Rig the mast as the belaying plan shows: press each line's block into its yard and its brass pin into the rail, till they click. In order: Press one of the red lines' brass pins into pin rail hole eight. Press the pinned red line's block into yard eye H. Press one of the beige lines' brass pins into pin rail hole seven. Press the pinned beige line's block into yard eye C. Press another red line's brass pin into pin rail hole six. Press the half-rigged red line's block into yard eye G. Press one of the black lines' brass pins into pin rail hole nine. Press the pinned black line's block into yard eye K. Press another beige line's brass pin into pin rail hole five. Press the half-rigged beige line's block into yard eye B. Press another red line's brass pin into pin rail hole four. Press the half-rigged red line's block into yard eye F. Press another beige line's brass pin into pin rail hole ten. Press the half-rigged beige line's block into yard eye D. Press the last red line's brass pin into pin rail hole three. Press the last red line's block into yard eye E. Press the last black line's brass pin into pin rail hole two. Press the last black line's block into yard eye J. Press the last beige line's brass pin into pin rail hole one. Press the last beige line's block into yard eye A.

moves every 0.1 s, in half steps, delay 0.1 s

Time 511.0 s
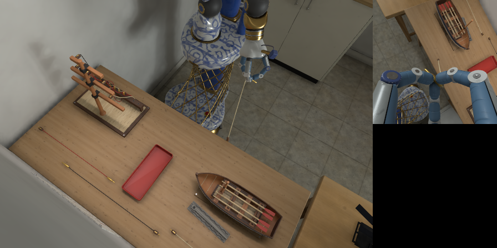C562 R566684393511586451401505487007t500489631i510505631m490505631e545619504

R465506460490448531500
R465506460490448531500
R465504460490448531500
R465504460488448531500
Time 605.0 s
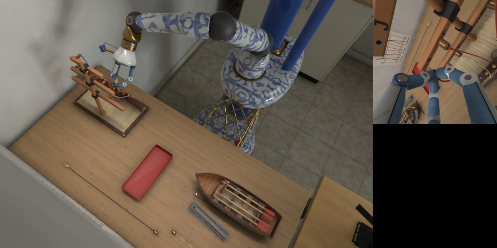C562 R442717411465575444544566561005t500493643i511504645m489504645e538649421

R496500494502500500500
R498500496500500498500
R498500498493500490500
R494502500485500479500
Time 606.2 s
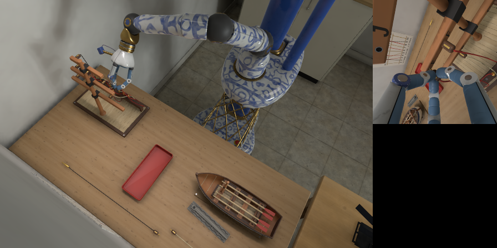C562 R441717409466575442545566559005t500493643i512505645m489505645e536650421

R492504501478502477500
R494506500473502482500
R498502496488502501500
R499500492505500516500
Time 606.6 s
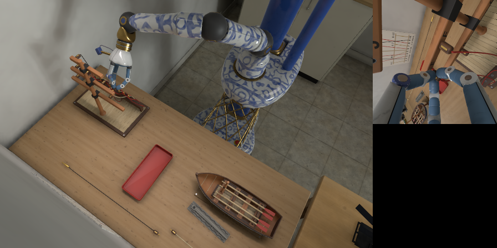C562 R440718410475570433554568550005t500493643i511505645m489505645e531653426

R499500490509500515500t500507496i483492490m517491490
hold
Rm517492490
Rm518493490
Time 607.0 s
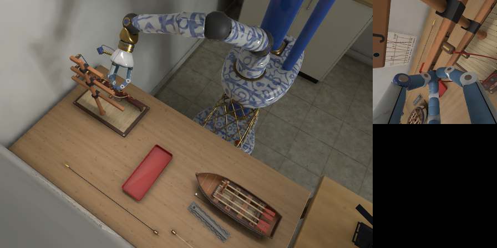C562 R440718409469570436549569553004t500496642i512504645m488504645e534651424

R500502494t500504498
Ri482494490
hold
hold
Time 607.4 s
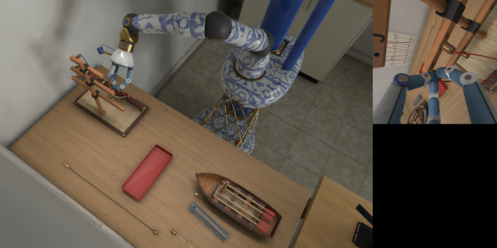C562 R440718409469570436549569553004t500496642i512504645m488504645e534651424

R498502494
hold
R500502496m519494489
R502502500
R504502506i481494490
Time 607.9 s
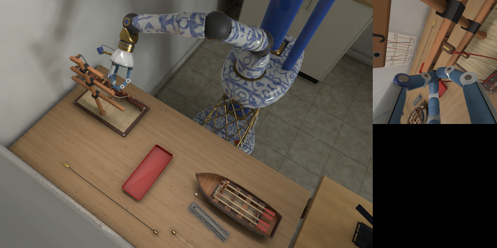C562 R440718409469570436549570553004t500495642i512504645m488504645e534651424

R511500513e504498498
R516500523i481495489
R518500525m519495489
R516500523
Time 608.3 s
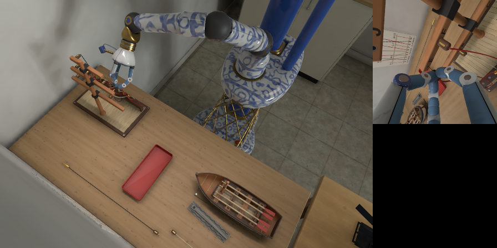C562 R442718412469570436549570553003t500496642i512504645m488504645e535650424

R511500517m520495489
R507500512i481496489
Rt500503498m520496489
R502498502i480496489
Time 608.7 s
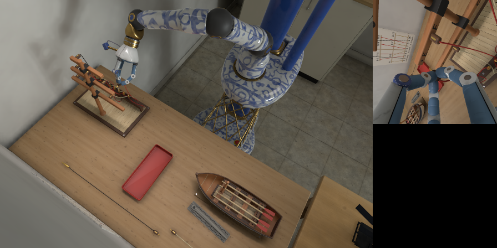C562 R444718416469570436549570553003t500496642i512504645m488504645e535648425

hold
hold
hold
Rm521496489
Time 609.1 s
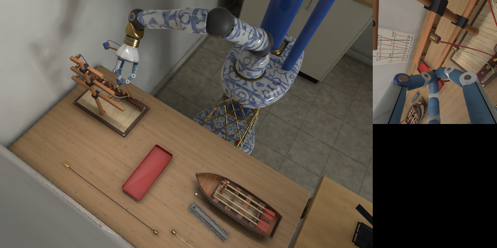C562 R445718416469570436549570553003t500496642i512504645m488504645e536648425

hold
R502498502t500502499i480496488
R505494508m521496488
R509490513i479496488
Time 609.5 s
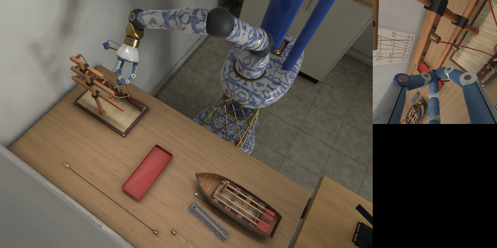C562 R445718416469570436549570553003t500496642i512504645m488504645e536648426

R515488519502498500500
R525496518504490502500
R535508514508482503500i480496489
R546528505512470503500t500501500
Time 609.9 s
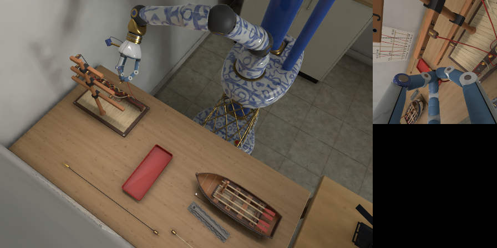C562 R449716420471571436546569556003t500496642i511504645m488504645e538645427

R556548494516460505500e499510484
R559564484518452505500i479496488e496518476
R563572478518446505500e494522476
R567576478516442505500e492524476
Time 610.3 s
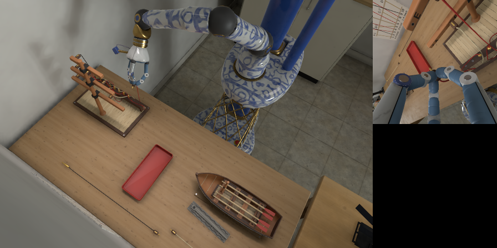C562 R461727418487578439523563575004t500495643i511504645m488504645e537648423

R565576478514444505500i479497488m521497488e492526474
R567578476510442503500e492530474
R567578476508442503500e490532475
R567578478504440502500e490534475
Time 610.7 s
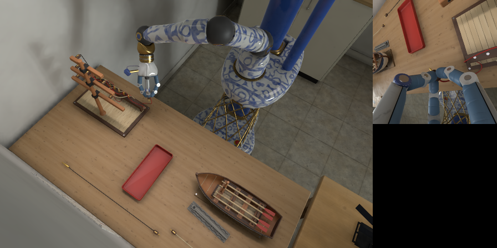C562 R476744413509583445487556582004t500495642i511504645m488504645e536654418

R565576478502442500500e488540473
R563574476500444500500t499500500
R561572476498444500500
R555566478498452498500
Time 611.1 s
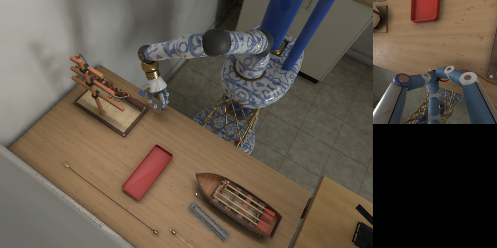C562 R490760409530584454454555570004t500495643i511504645m488504645e534662412

R547560481498464498500
R537548482498476498500
R527536484498488498500
R521532485500494500500m522498488
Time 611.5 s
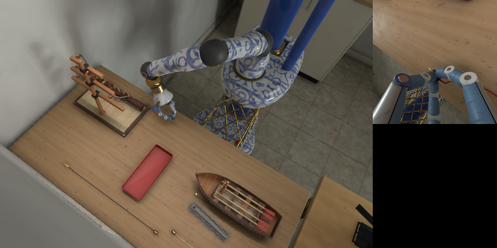C562 R500772405542582462440557556004t500495643i511504645m488504645e533668409

R517528487
R513524487t500499500
R509520491e503514488
R508514493
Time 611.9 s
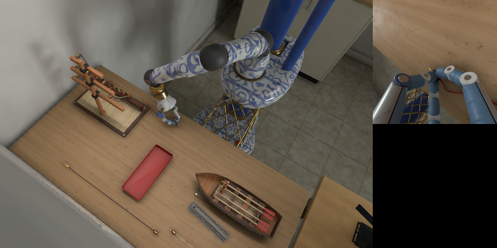C562 R503778402542583462439556555004t500495642i512504645m489505645e534671406

R508510493
Rt500500501
hold
hold
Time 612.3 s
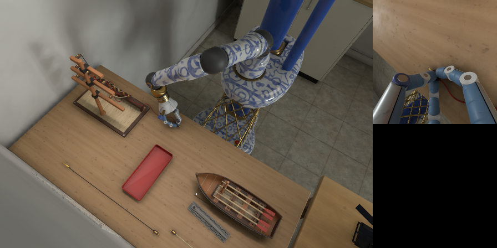C562 R504779401542583462439556555004t500494643i512504645m489505645e534671405

hold
Ri487496493m513496493
R500500500i496500499m504500499
Rt500499500i500501500m500501500
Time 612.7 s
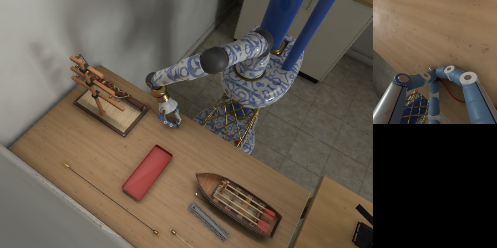C562 R504779401542583462439556555005t500494643i512504645m488504645e534671405

Rt500498500i501501500m499501500
Rt500497500i501501499m499501499
Rt500497500i501501499m499501499
Rt500491501i505504500m495504500
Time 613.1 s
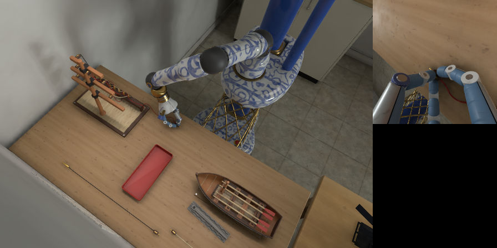C562 R504779401542583462439556555010t500492643i514505645m486506645e534671405

Rt500490502i505505501m495505501
Rt500491502
Rt500495502i501502501m499502501
Ri500501501
